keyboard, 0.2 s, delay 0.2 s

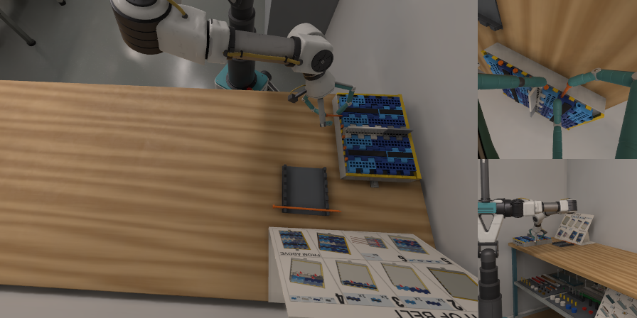R 308 641 362, 51 81 -27, 27 15 95, 40, tips 0 -26 167, 23 13 167, -23 13 168. Base. Camera 682, 0 94 34, 100 0 0

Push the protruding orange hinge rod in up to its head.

> d12 s1
